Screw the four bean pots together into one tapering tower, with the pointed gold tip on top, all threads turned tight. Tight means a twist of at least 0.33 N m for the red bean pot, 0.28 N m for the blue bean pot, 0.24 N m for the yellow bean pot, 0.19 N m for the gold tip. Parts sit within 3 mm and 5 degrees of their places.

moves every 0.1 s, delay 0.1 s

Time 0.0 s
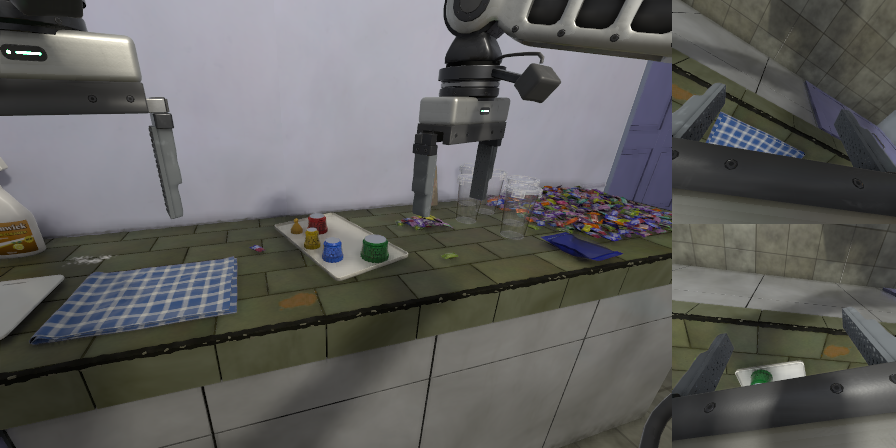C522 R536530343500600500418500443110e587492295 L449521302500600500418500443110e423481237 E465522

hold
B501500497
B503500489
B506500477
B509500465
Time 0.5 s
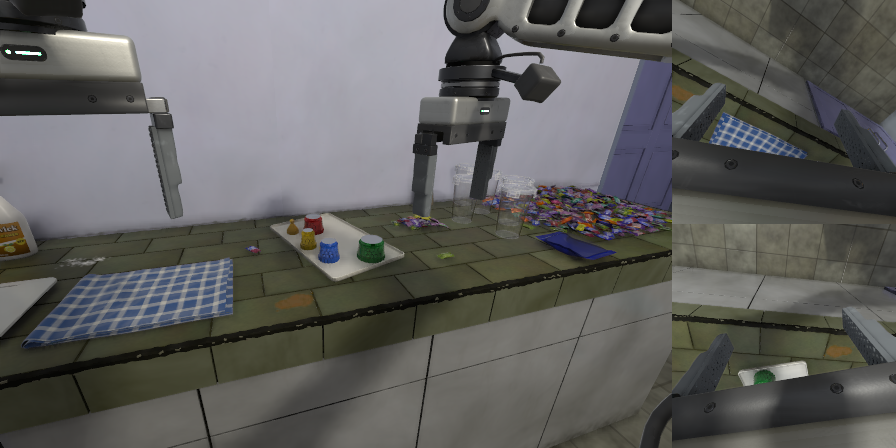C522 R536530343500600500418500443110e587492296 L449521303500600500418500443110e423481236 E465522

R501500500 L501500501 B512499455
B515499446
B517499438
R501500500 B518499431
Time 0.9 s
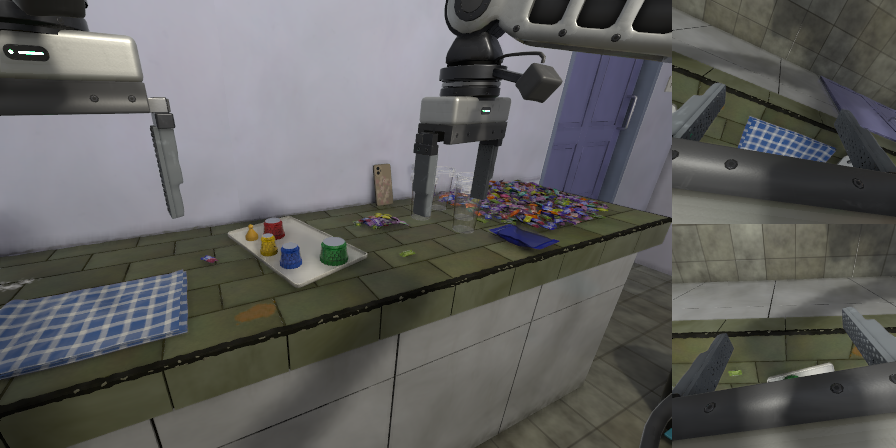C522 R536530343500600500418500443110e586492297 L450521303500600500418500443110e424481234 E465522

B520499426
L501500500 B521499424
B521498423
B520498423
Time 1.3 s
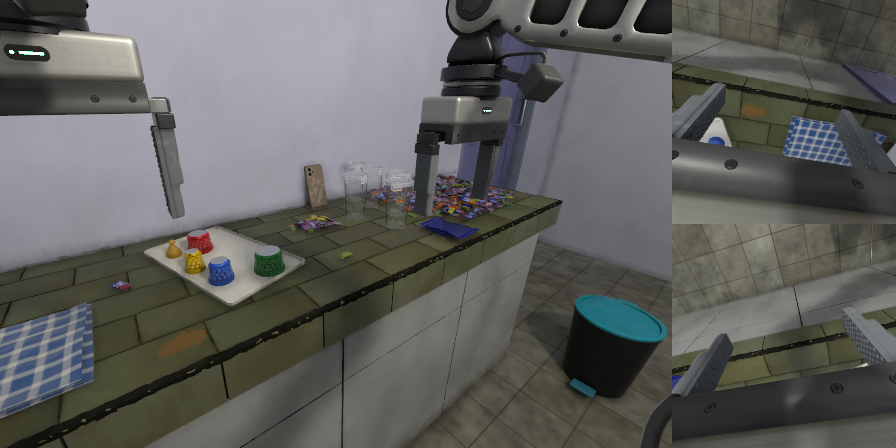C522 R536530343500600500418500443110e586493297 L450521303500600500418500443110e424481234 E465522

B520499425
B519499429
B517499435
B515499442
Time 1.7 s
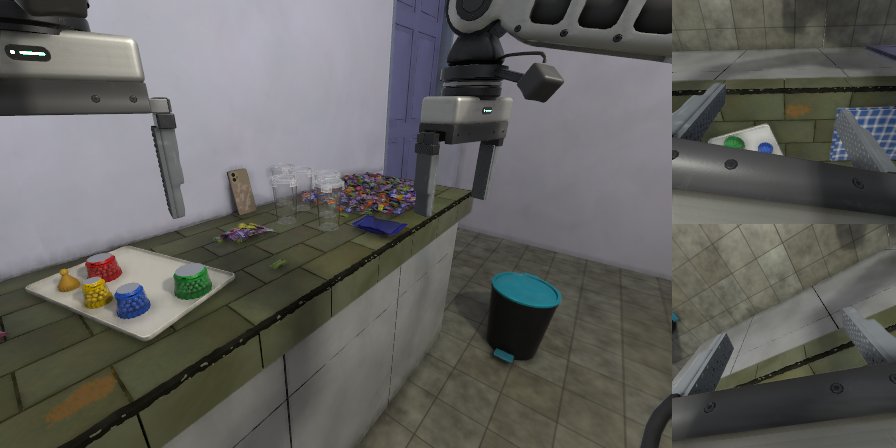C522 R536530343500600500418500443110e586493297 L450521303500600500418500443110e424481234 E465522

B513499450
R499500500 B511499460
L499500500 B508500471
R499500500 B505500483
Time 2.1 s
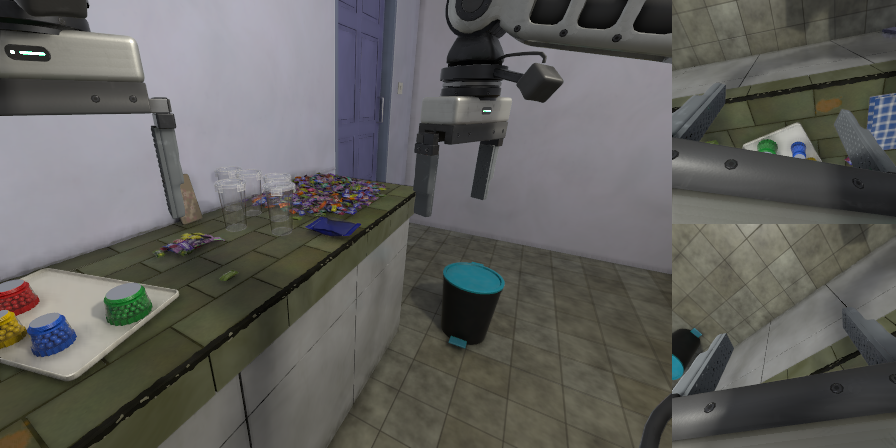C522 R536530343500600500418500443110e587493296 L450521303500600500418500443110e424481236 E465522

L499500499 B503500492
R499500500 B508500490
B520500477
R500501501 B535499461
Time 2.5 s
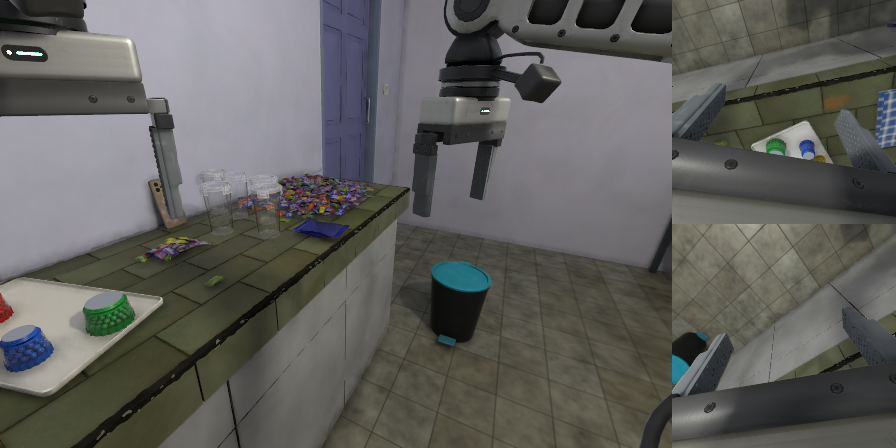C522 R536530343500600500418500443110e587492296 L450521303500600500418500443110e424481236 E465522

B547498448
B555497438
R501500500 L501500501 B560496432
B562496431
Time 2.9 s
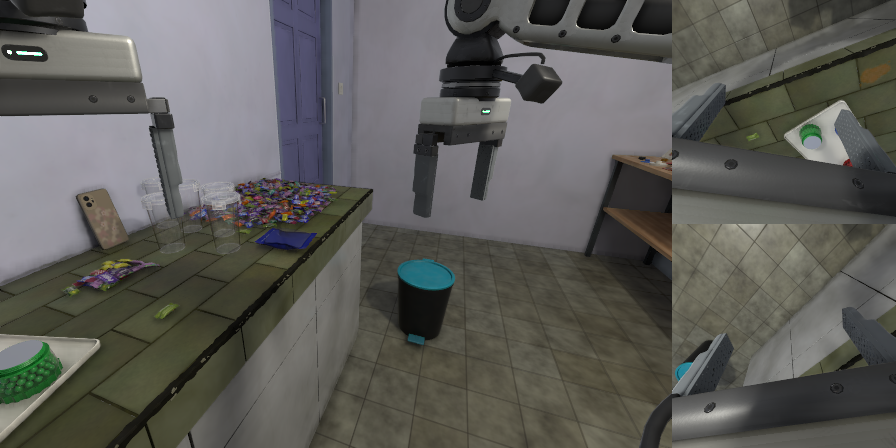C522 R536530343500600500418500443110e587492295 L450521303500600500418500443110e425481232 E465522

B559496434
R500500500 B553497440
B544498449
B533499462
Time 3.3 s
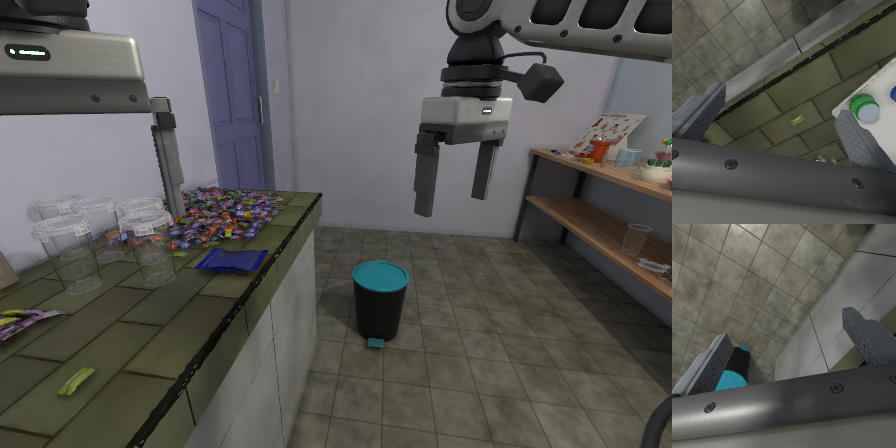C522 R536530343500600500418500443110e588493295 L450521303500600500418500443110e425481234 E465522

B520499477
R499499499 L500499498
L499499498
hold
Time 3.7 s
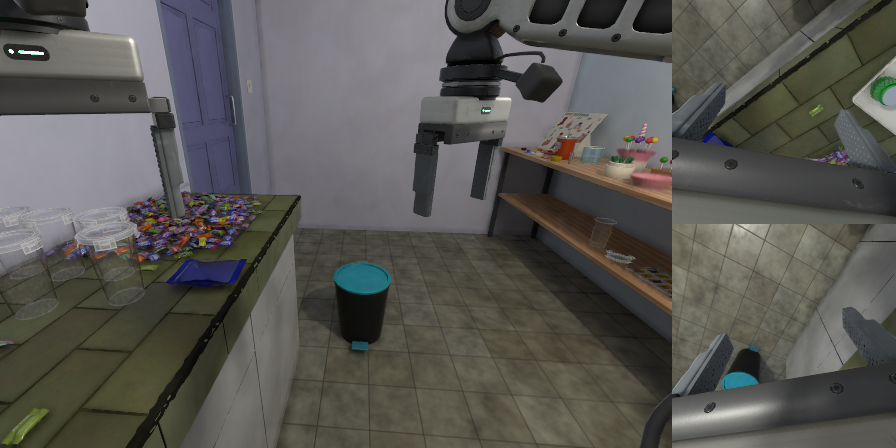C522 R536530343500600500418500443110e587492295 L450521302500600500418500443110e423481237 E465522

hold
R500501501
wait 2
R500500500 E503501
E520504
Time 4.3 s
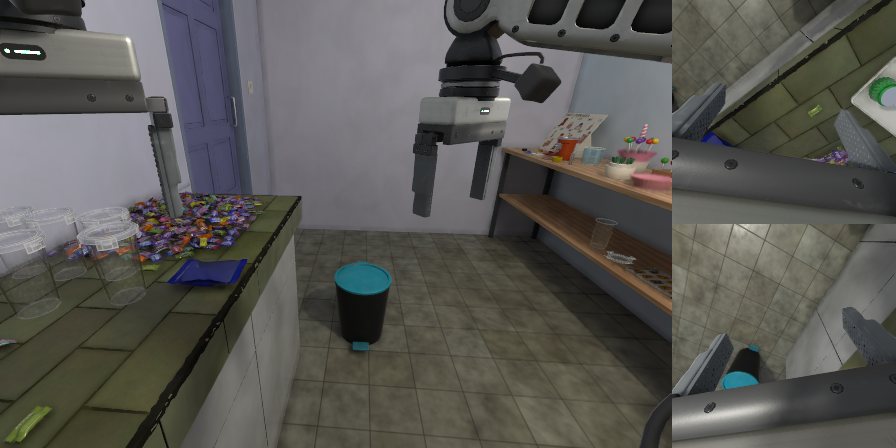C522 R536530343500600500418500443110e587492295 L449521303500600500418500443110e423481237 E465522

E548511
E581518
E611526
E634531
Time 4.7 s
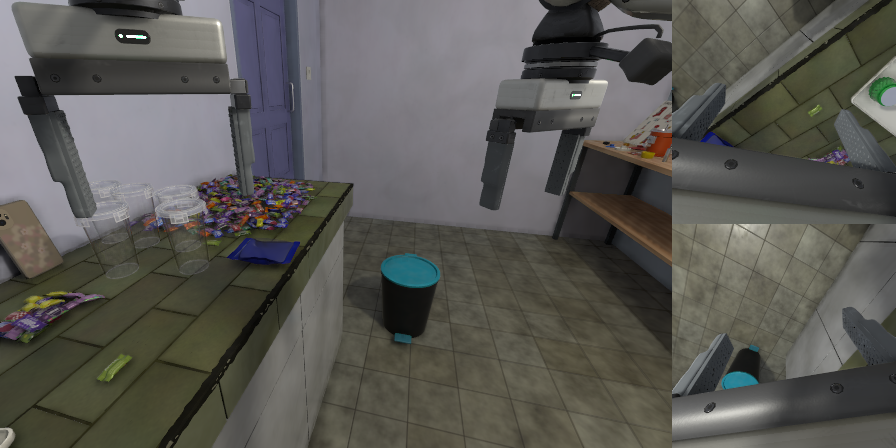C525 R561529332500600500407500463110e601491274 L468520311500600500407500463110e428480253 E478525

E646533
E647533
E637531
E615526
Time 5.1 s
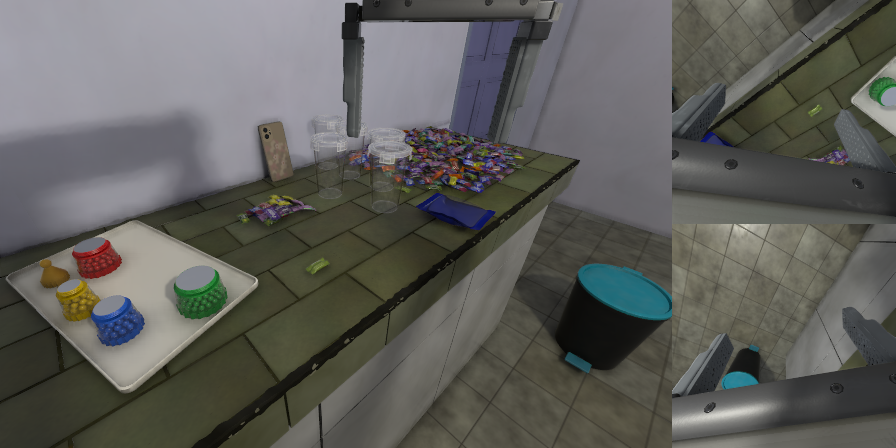C533 R611525276500600500403500524110e610488206 L523516313500600500403500524110e457477289 E513533

E584519
E549511
hold
hold
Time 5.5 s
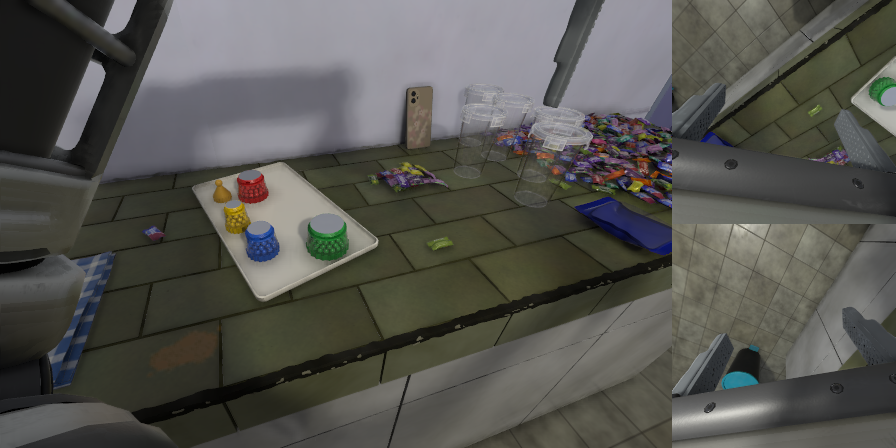C537 R621523233500600500417500556110e595486168 L552514299500600500417500556110e481475300 E533537

hold
hold
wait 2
L494505505500492500500
L488511511500483500473
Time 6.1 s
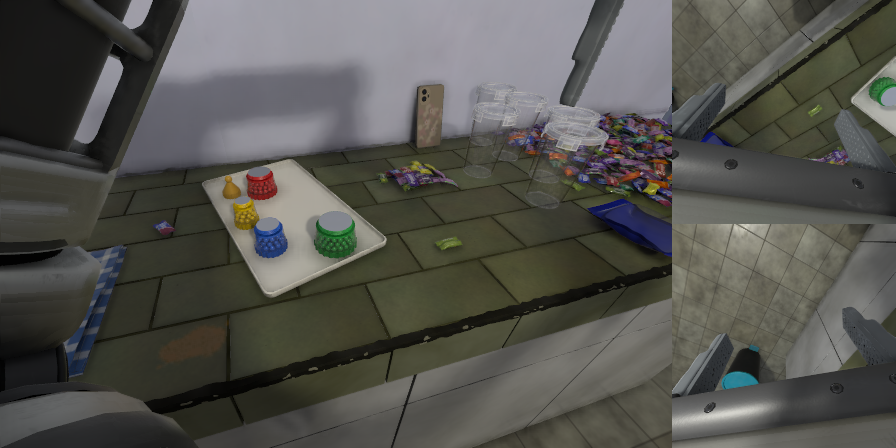C538 R621523231500600500418500557110e594486167 L553514298500600500418500557110e482475300 E534538

L482517516500476500500
L477521520500471500500e474497510
L472526524500469500500e470501515
L469529527500469500500e468506520
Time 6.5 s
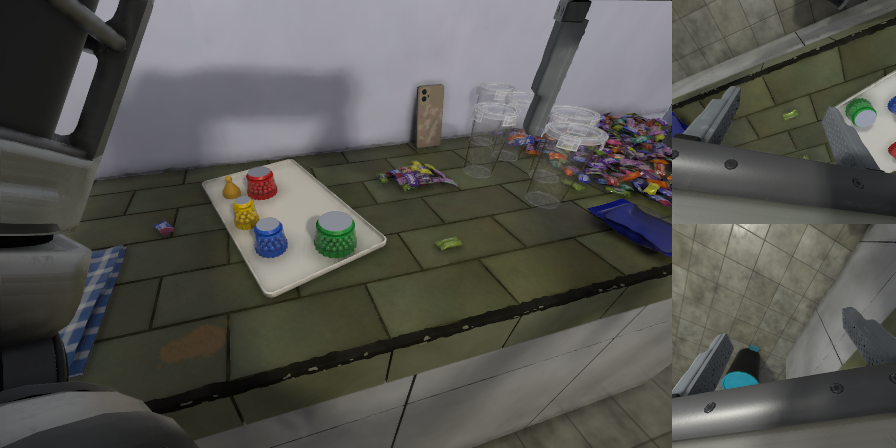C538 R621523231500600500418500557110e594486167 L546521305500600500404500527083e474474304 E534538

L468530528500469500500e468508519
L468530528500469500500e469512519
L468530527500469500500e470514518
L468530528500469500500e470518519
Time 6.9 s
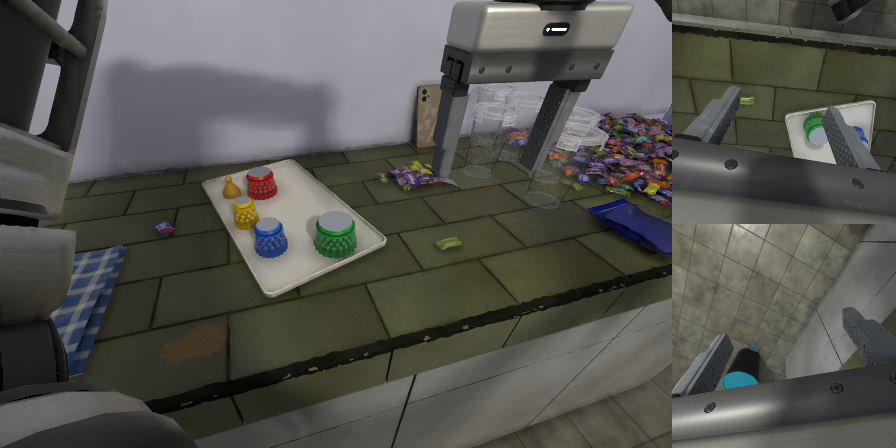C538 R621523231500600500418500557110e594486167 L532534317500600500402500480083e460477313 E534538

L468530528500469500500e471518516
L468530528500469500500e471521515
L469530528500469500500e471525515
L468530528500468501500e472525513
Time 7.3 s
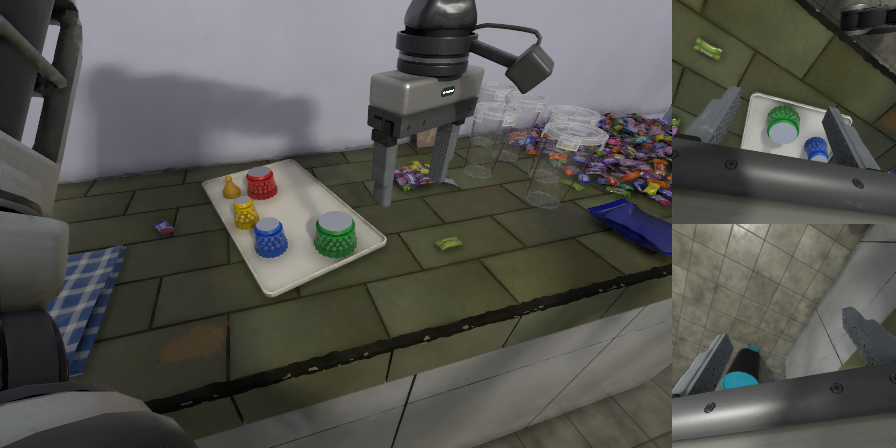C538 R621523231500600500418500557110e594486167 L518547329500600500421500438083e447486320 E534538

L468529528500468501500e473525511
L470528526500469500500e475524508
L474525523500469500500
L479520518500470500500e484516503
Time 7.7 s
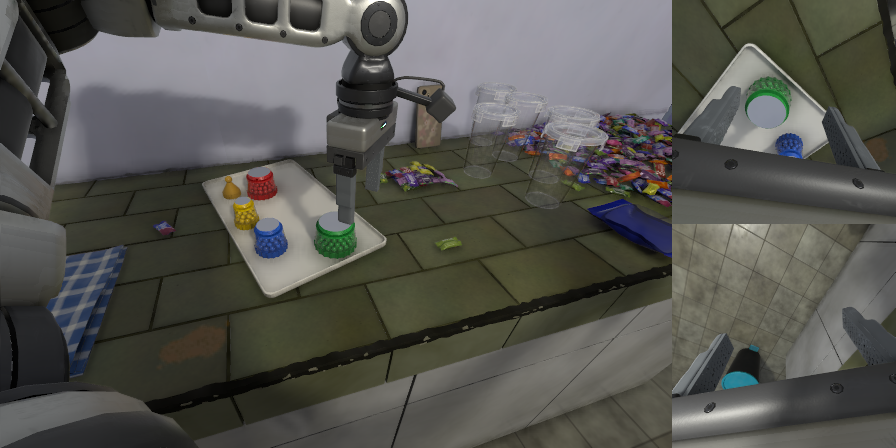C538 R621523231500600500418500557110e595486167 L505560341500600500459500409083e435497325 E534538

L485514513501474500500e488515503
L489510510501480501500
L495505505500489500500
hold
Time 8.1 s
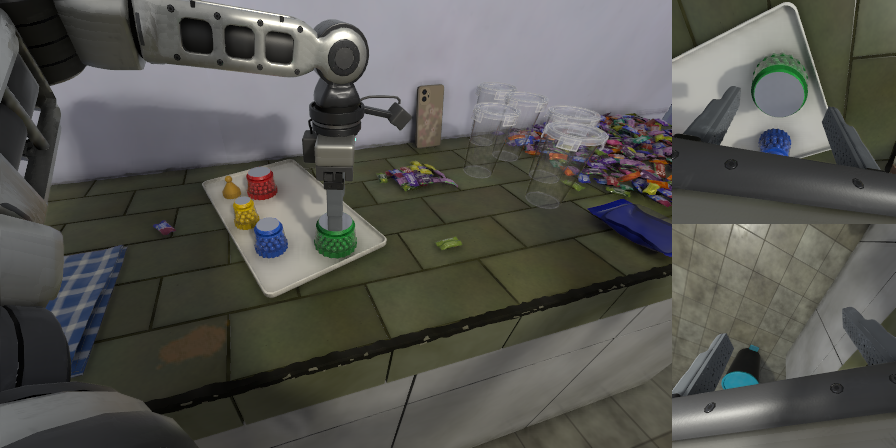C538 R621523231500600500418500557110e595486167 L498567348500600500497500400083e429503326 E534538

L500500500500500500500
hold
hold
R501501499
R504504497501498499500
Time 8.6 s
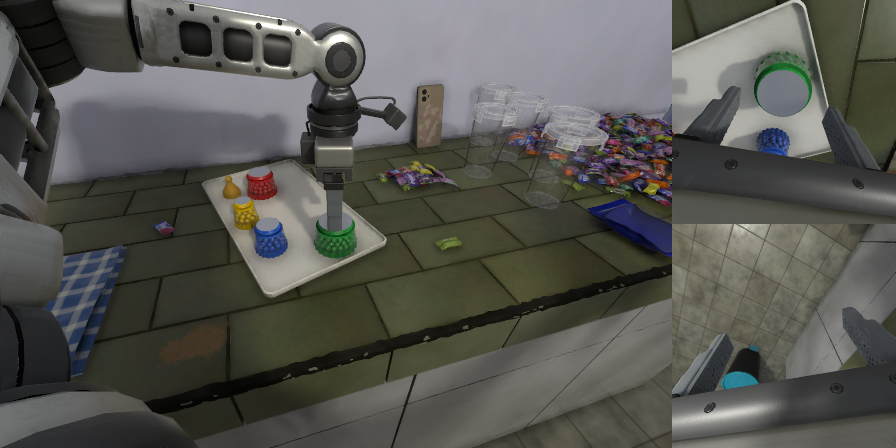C538 R621523231500600500418500557110e595486167 L497568348500600500500500400083e429503326 E534538

R507508495501496499500e501506493
R511513493502494498500e501508491
R514517492503492497500e502513488
R515522491503489497500e504518485
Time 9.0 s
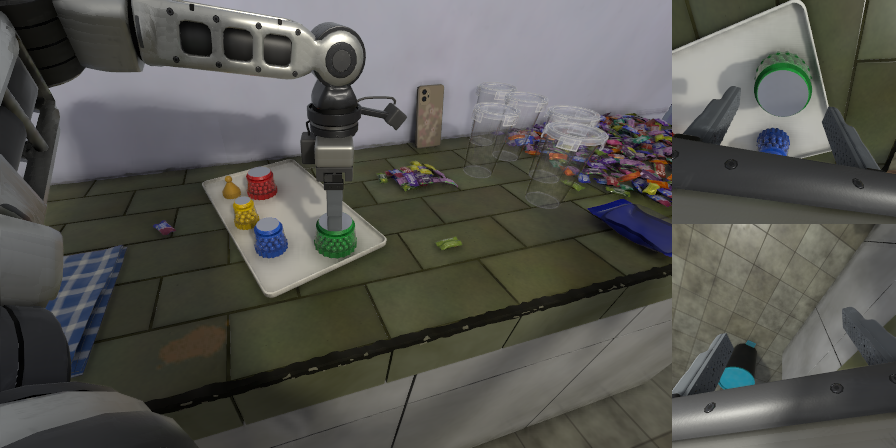C538 R625527229502600502414501551110e595488164 L497568348500600500500500400083e429503326 E534538

R516527491503486496500e505521484
R517533493503483495500e506525484
R515537497504479494500e507530485
R512541503504475493500e508533487
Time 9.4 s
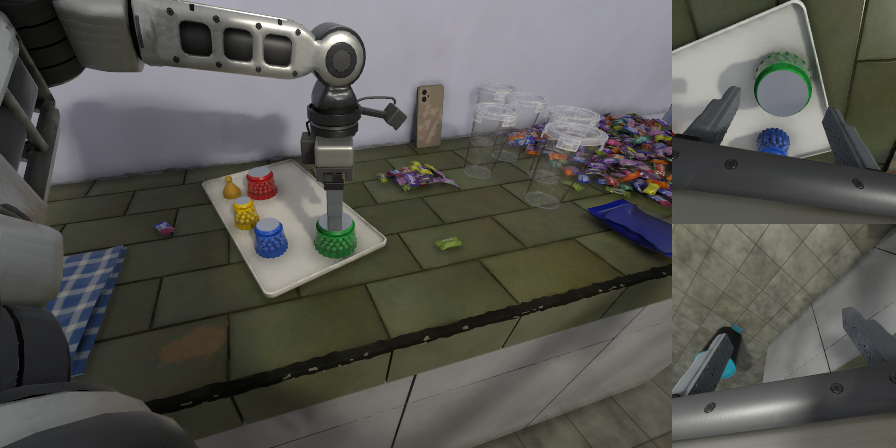C538 R632540226508599509405505531110e597497157 L497568348500600500499500400083e429503326 E534538

R508543510504471492500
R503544519504467491500e510538494
R497543529505463489500e512539501 L500500500
R490541539506460487500e513541506
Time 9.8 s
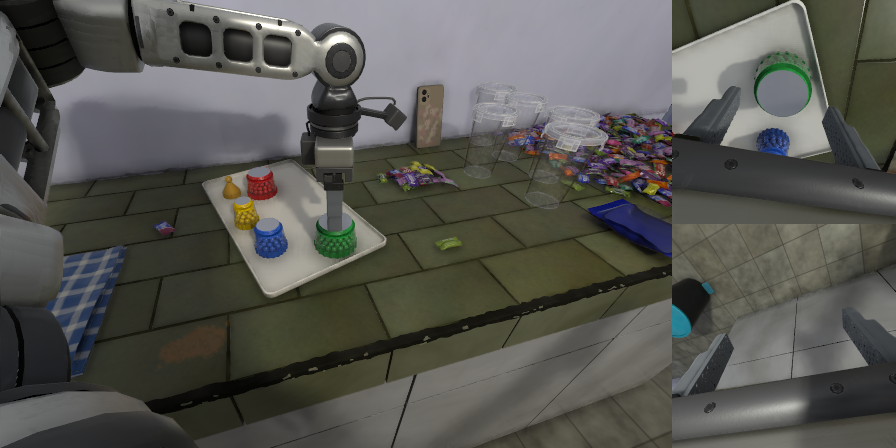C538 R635559232513597520402516486110e601513153 L497568348500600500500500400083e429503326 E534538

R483536549507457484500e515540513
R477530559508454481500e515540519
R469522567510452478500e516539527
R461514572511451475500e515533533
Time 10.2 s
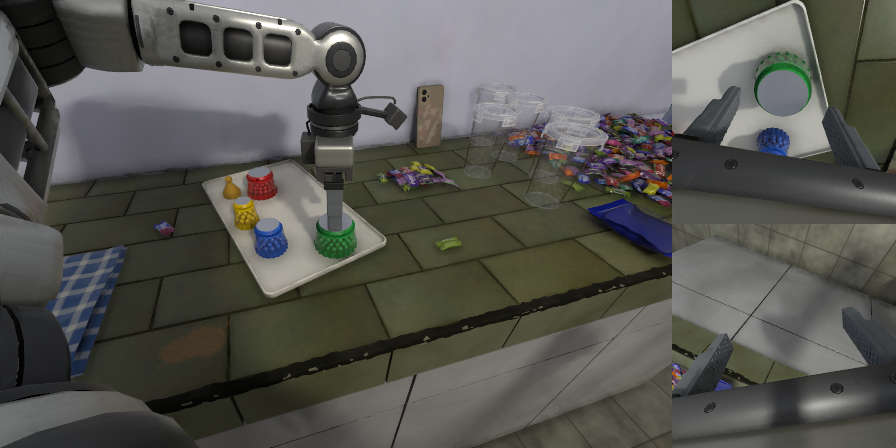C538 R627575254517590541439542433110e608531159 L497568348500600500499500400083e429503326 E534538

R453504575513451471500e514527541
R444497573514451469500e512522545
R435490568516452467500e510516546
R429484560517454467500e507510548
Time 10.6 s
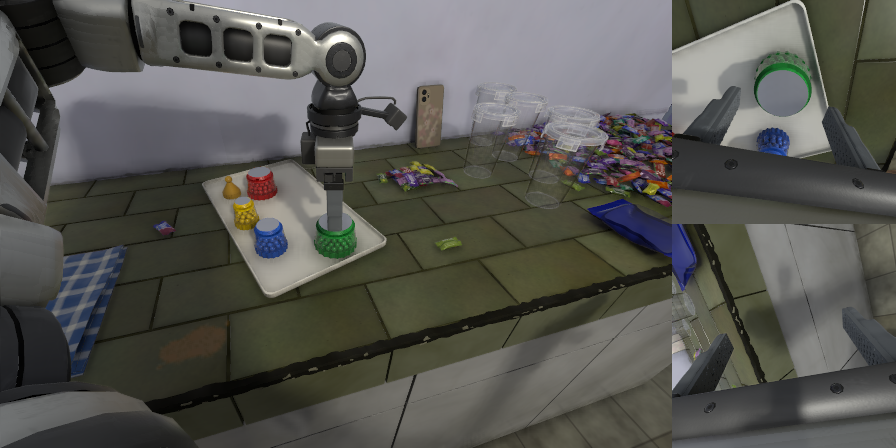C538 R605575287512572568520566427110e614544177 L497568348500600500499500400083e429503326 E534538

R424481549518456467500e504505547
R423480538518459468500e501501546
R424481527518463469500e500498542
R428483517518466472500e498494538
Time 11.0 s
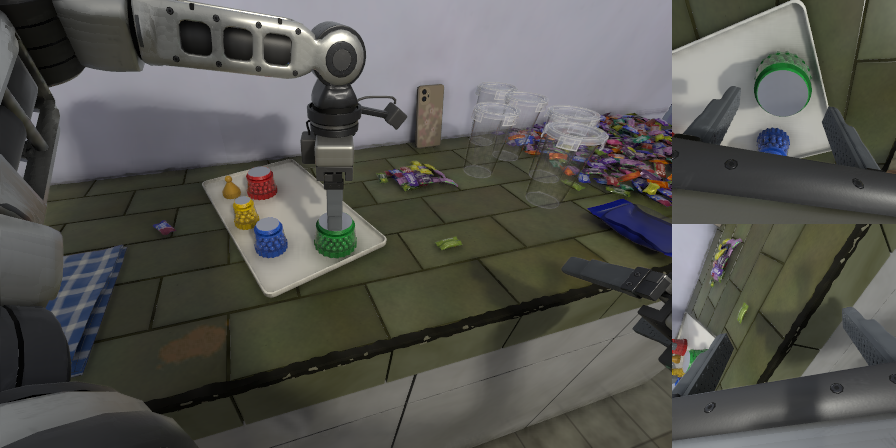C538 R572567307491550586584551479110e616547197 L497567348500600500499500400083e429503326 E534538

R434486509517470475500e497494533
R443490502515474478500e496494528
R453493498513479482500e496492523
R464495496510483487500e496493517
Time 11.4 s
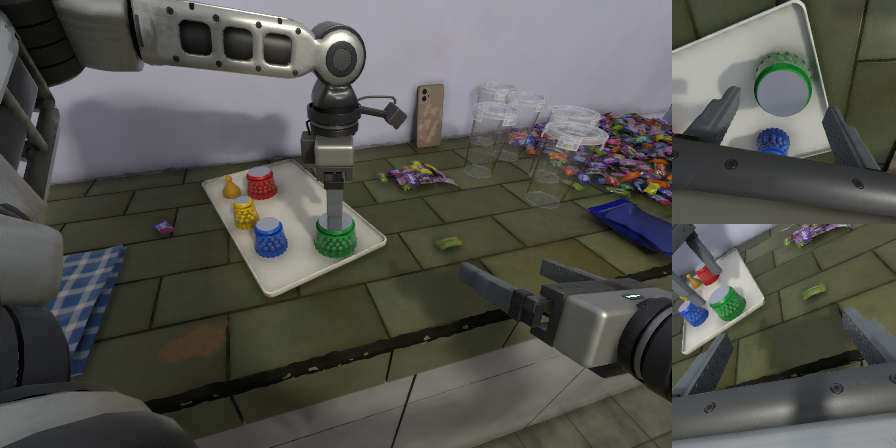C538 R544561310469536588595515527110e615544213 L497567348500600500499500400083e429503326 E534538

R474497496507488491500
R484499497504493494500
R494499499
hold
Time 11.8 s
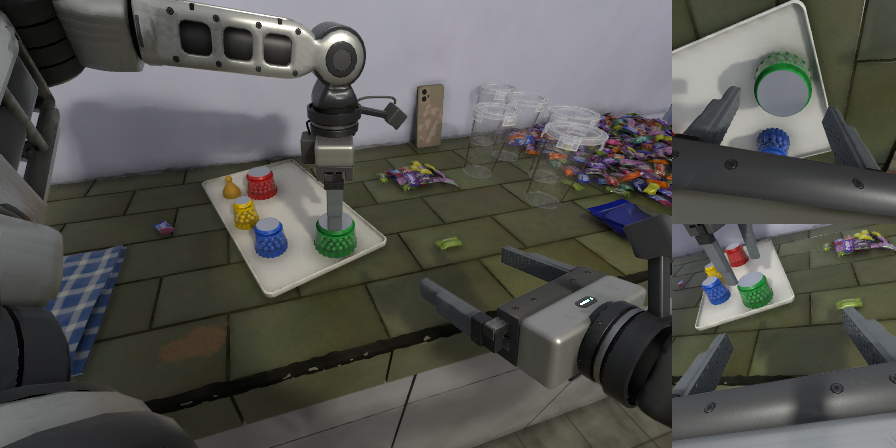C538 R534560309460533586591500542110e614542218 L497567348500600500499500400083e429503326 E534538

R500500500500500500500
hold
R500501500500500500495
R500505501 L500504500
R500512502500500501495 L500510501
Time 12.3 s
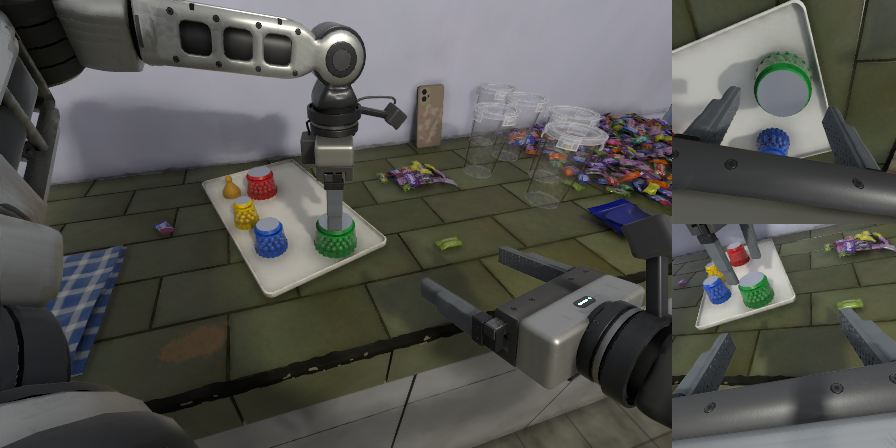C538 R534561309460533586591500542105e614542219 L497568348500600500499500400083e429503326 E534538

R499520503 L500517501
R499525503 L500522500500500500495
R498526503 L500523500
R499524503 L500520500
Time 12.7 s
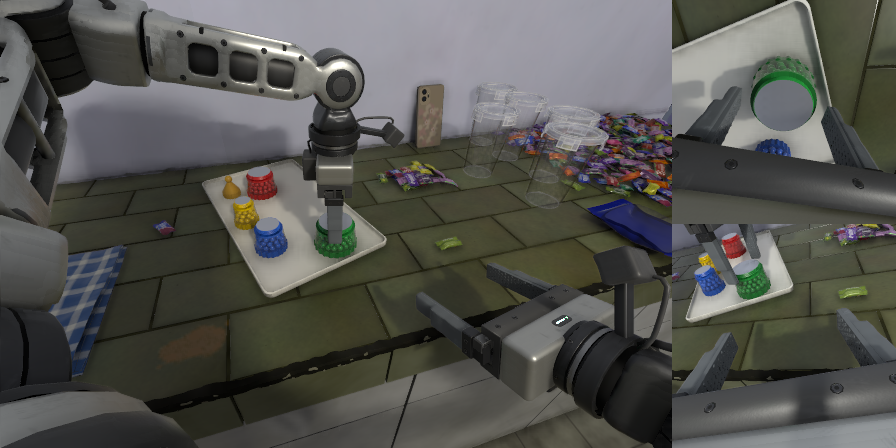C538 R534570310460532586591500543100e613548219 L497575348500600500500500400078e430505327 E534538

R499519502 L500514500e502510504
R499514502500500500497 L500509500e499510503
R499508501500500500497 L500505500
hold
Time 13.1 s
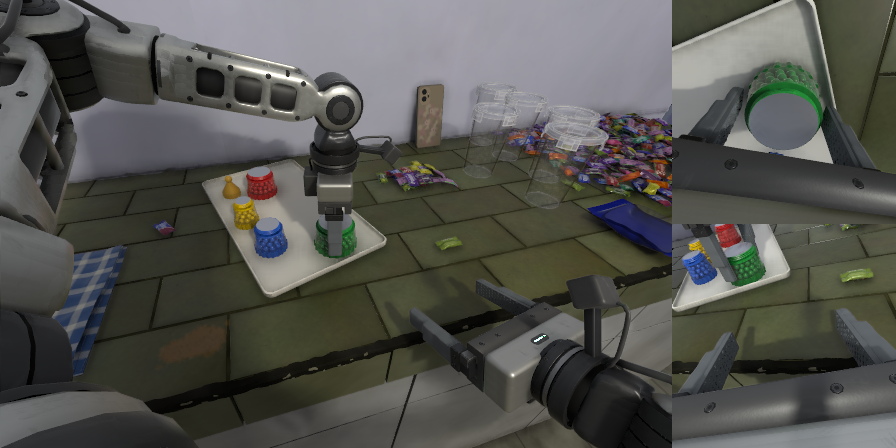C538 R533577311460532586591500542097e611555218 L497581348500600500499500400078e430509329 E534538

L500500500500500500497
L500500500500500500495
hold
L500499500500500500495
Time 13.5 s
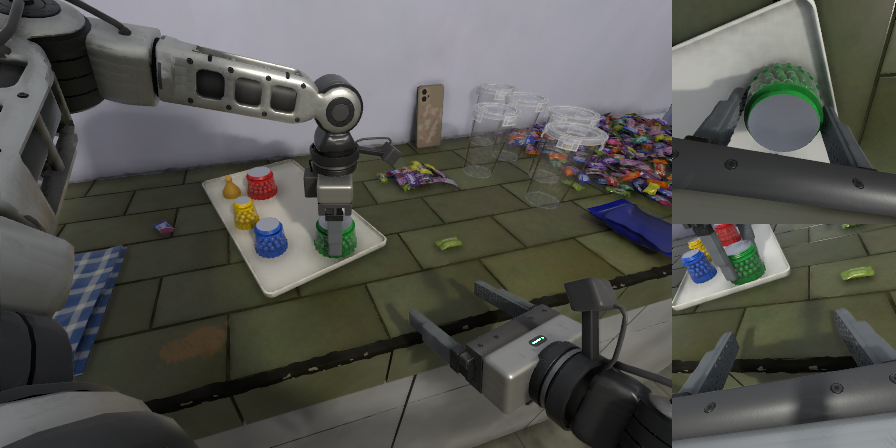C538 R533577311460532586591500543097e611555218 L497581348500600500500500400073e430509329 E534538

hold
L500500500500500500495
hold
hold
hold
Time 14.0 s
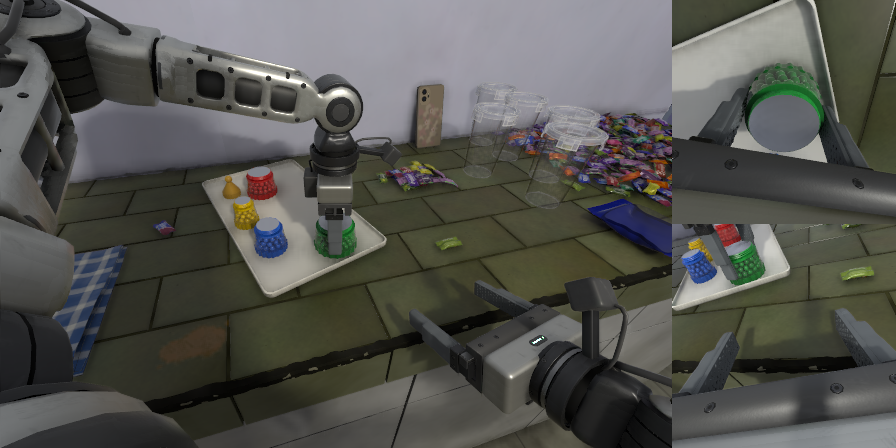C538 R533577311460532586591500542097e611555218 L497581348500600500500500400069e430509329 E534538

L500491500
L501482500
L505475497
L511475492500501500500
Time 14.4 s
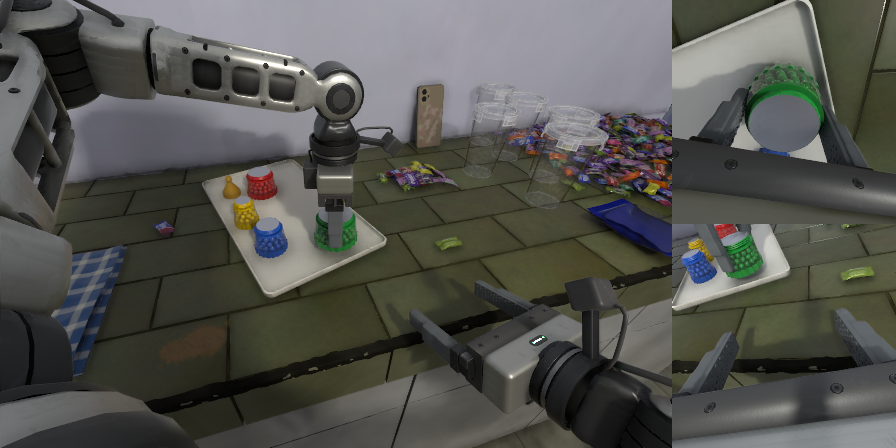C538 R533577311460532586591500542097e611555218 L498576348500600500500500400069e429508328 E534538

L523482483500505500500
L533492475500510500500
L537498471500512501500e533490504
L537499471500512500500e535490502
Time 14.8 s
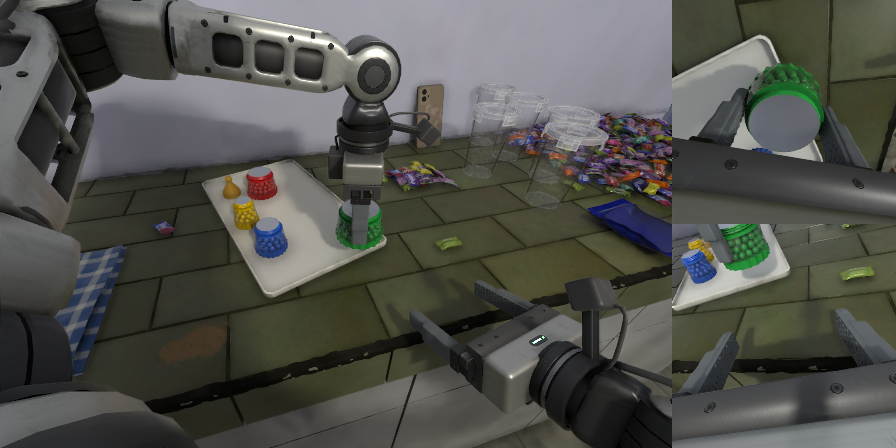C538 R533577311460532586591500542097e611555218 L508570340500600500490500401069e436504329 E534538

L537500472500512499500e535492501
L535503474500513499500
L526510481500513500500
L516518488500512500500
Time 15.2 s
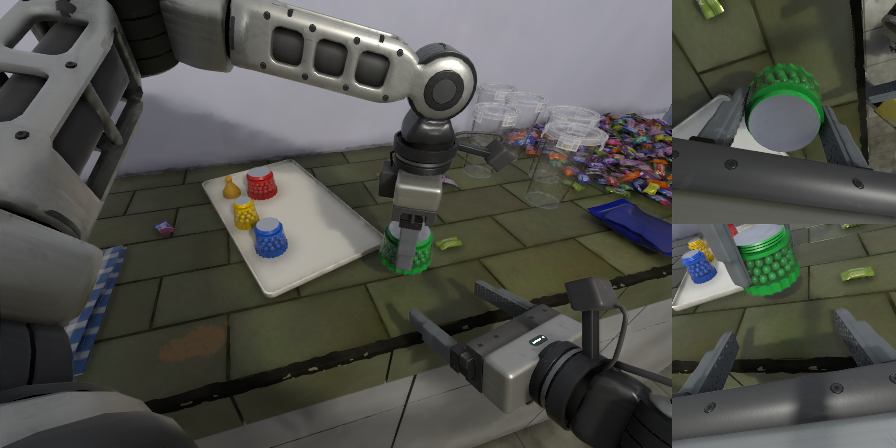C538 R533577311460532586591500542097e611555218 L524571328500600500471500404069e452501329 E534538

L507519494499512500500
L502514498500512500500
L500507500500507499500
hold
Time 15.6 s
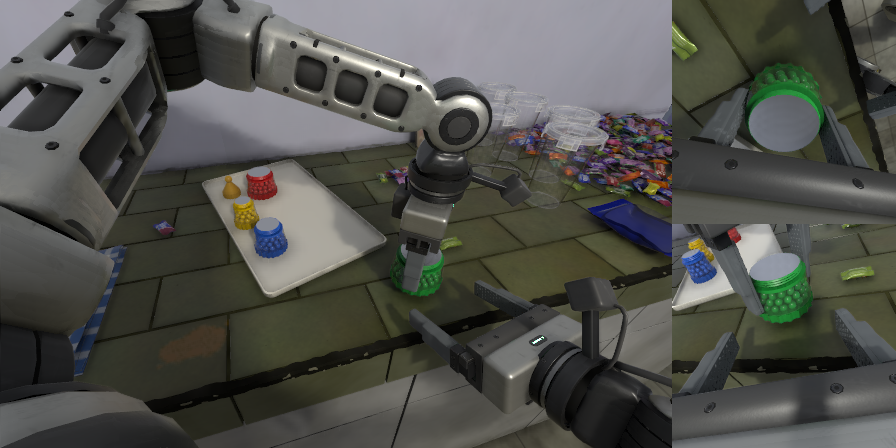C538 R533577311460532586591500542097e611555218 L527578326500600500455500411069e457504330 E534538

L500500500500500500500
hold
L500500500
L500502500
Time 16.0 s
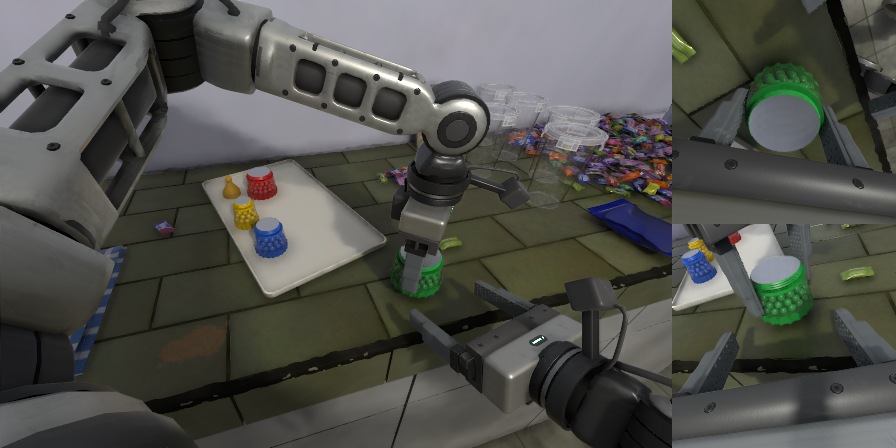C538 R533577311460532586591500542097e611555218 L527578326500600500454500411069e457505331 E534538

L500505500
L500508500
L500510500
L500508500
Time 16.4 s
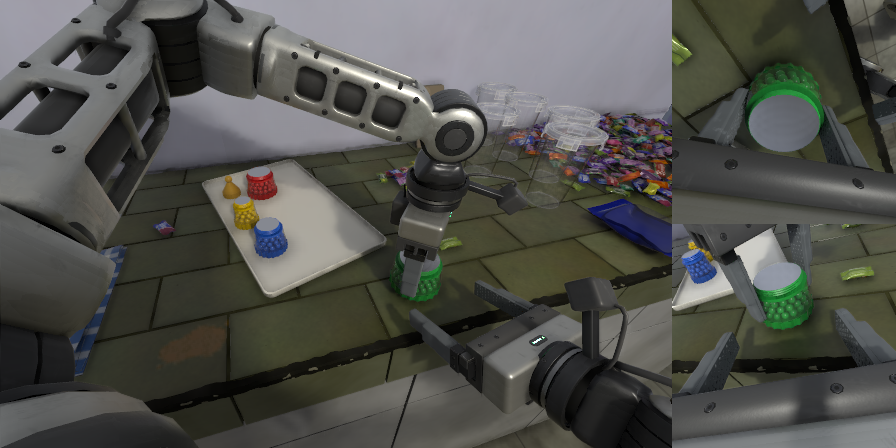C538 R533577311460532586591500542097e611555218 L527581326500600500454500411069e457506331 E534538

L500504500500500500513
hold
hold
hold
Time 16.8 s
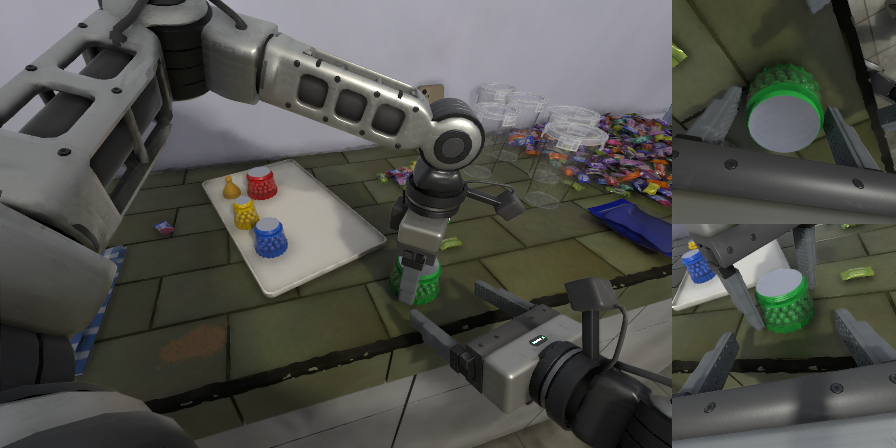C538 R533577311460532586591500542097e611555218 L527583326500600500454500411082e458507331 E534538

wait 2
L500491500
L499480501e497489496
L497470503500496500500e494484494
L493467506500491500495
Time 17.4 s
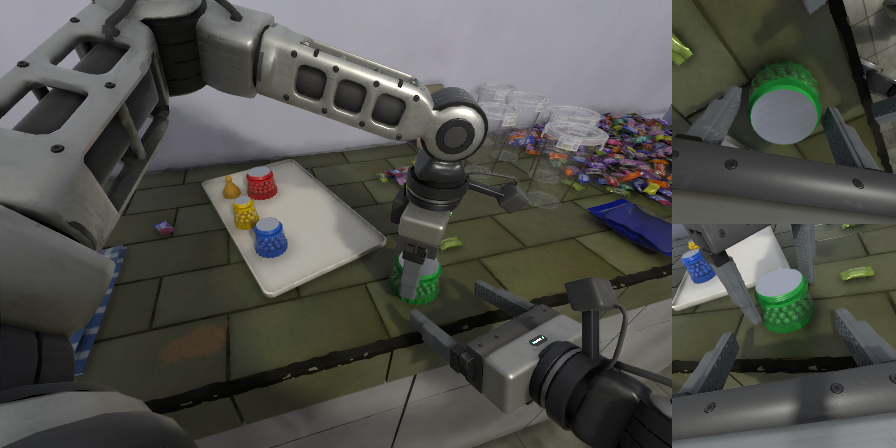C538 R533577311460532586591500542097e611555218 L527578326500600500454500411082e457505331 E534538

L482473517500487500500
L469483529500485500500
L462492536500483500500
L461498537500483500500
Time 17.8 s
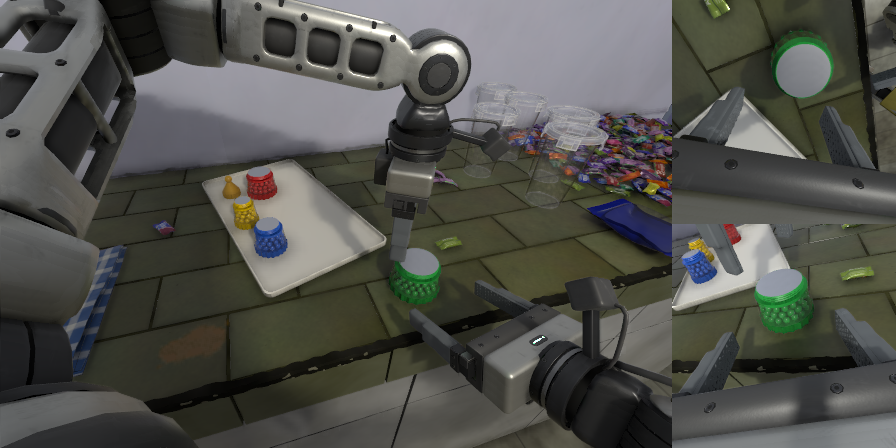C538 R533577311460532586591500543097e611555218 L519567333500600500471500404077e447501329 E534538

L461501537500483501500e470506497
L461502537500483501500e473505495
L461501537500483500500
L461501537500484500500
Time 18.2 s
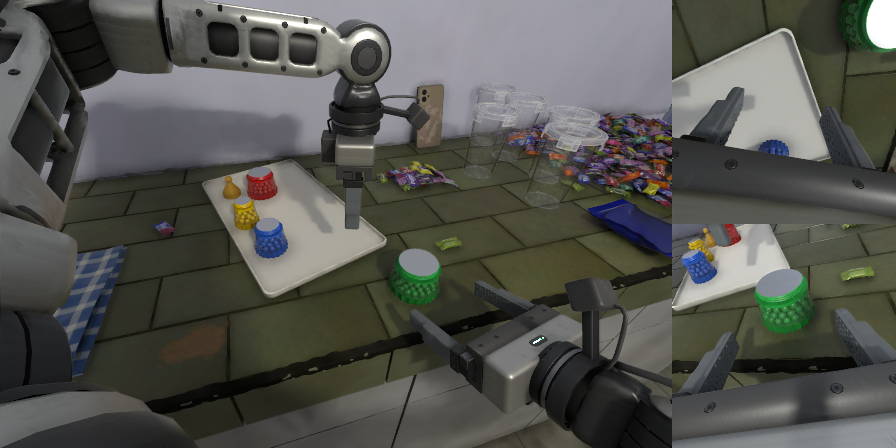C538 R533577311460532586591500543097e611555218 L502567349500600500497500400077e433504328 E534538

L461501537500484501500
L461501536501483501500
L461501536501483500500e487504496
L461501537500483500500e492504498
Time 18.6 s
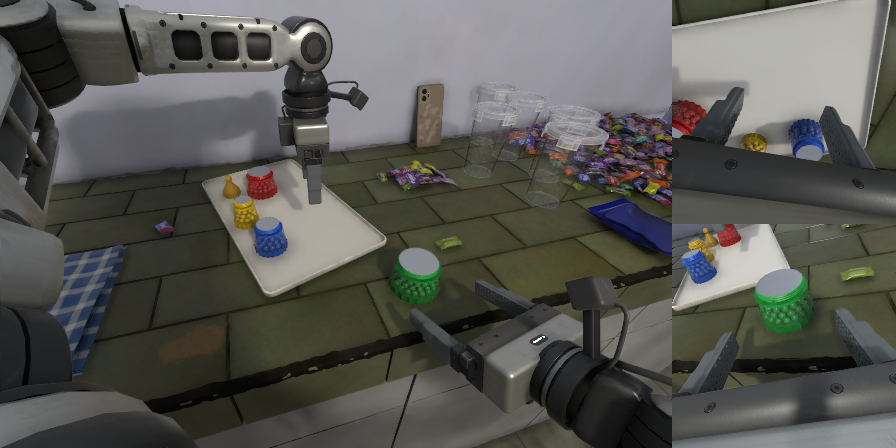C538 R533577311460532586591500542097e611555218 L485567365500600500522500402077e424509326 E534538

L462501537500483500500e495510501
L463502534500483501500e497512502
L468501530501483501500e501508503
L475500525501484500500e503503502
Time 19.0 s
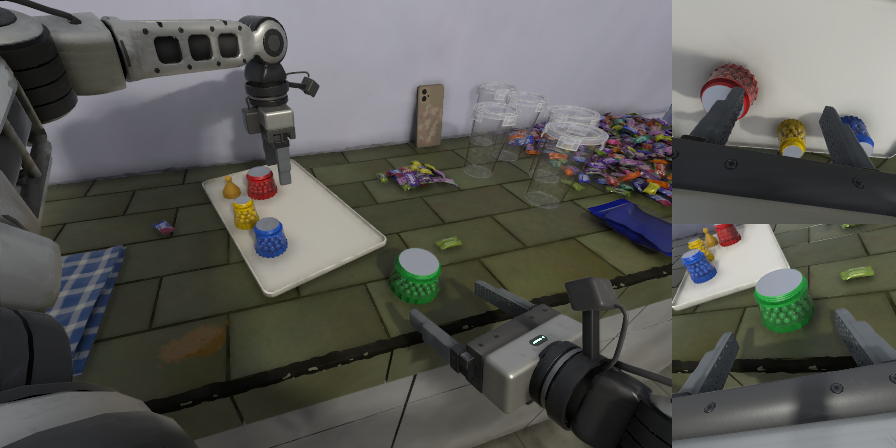C538 R533577311460532586591500542097e611555218 L468568381500600499546499411077e422512326 E534538

L482500518501487500500e504500502
L487500512500490500500
L494500506500494500500
hold
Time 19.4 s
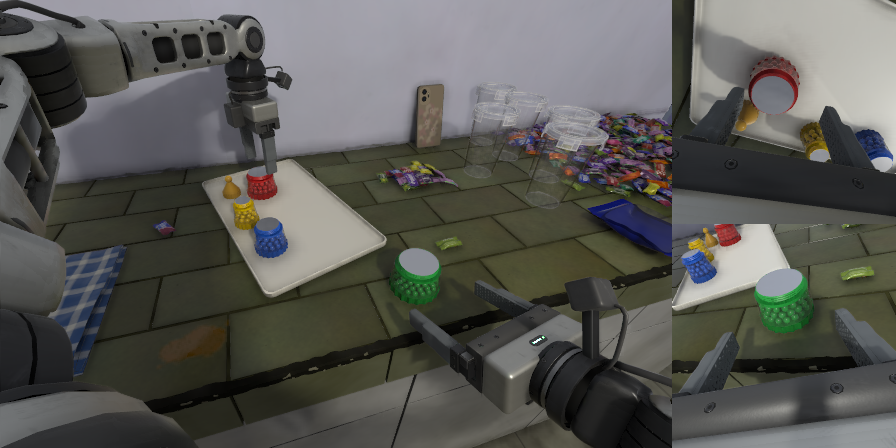C538 R533577311460532586591500542097e611555218 L460568390500600500563500422077e423513327 E534538

hold
hold
hold
R497501507 L498505501
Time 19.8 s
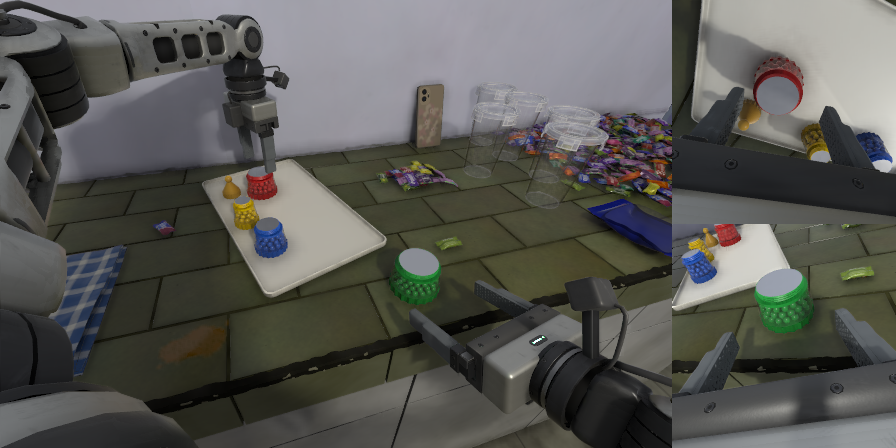C538 R533577311460532586591500542097e611555218 L459568390500600500565500424077e424513327 E534538

R494503514500500499500 L497511502
R490505522 L497518502
R487506527 L498522502500500500494
R487505528 L498521501
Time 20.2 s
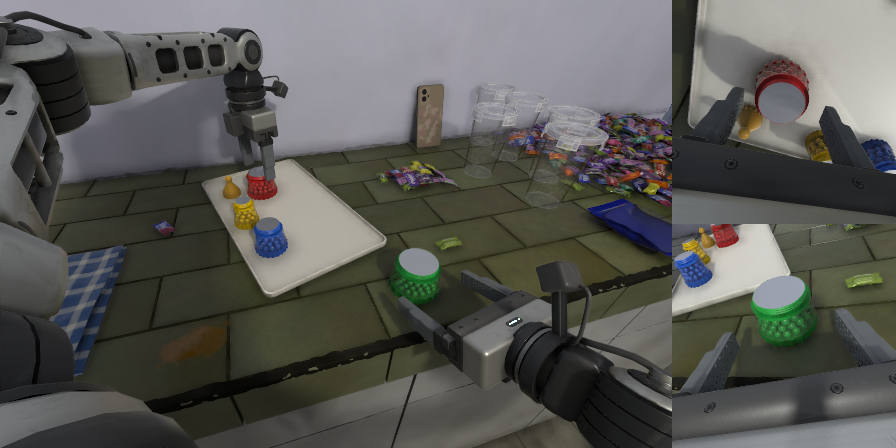C538 R530579318460533586590500543097e608556224 L458574391500600500565500424077e423515328 E534538

R489504524 L499518501500500500495
R492503517 L500513500
R495502510 L500508500
R498501505 L500504500
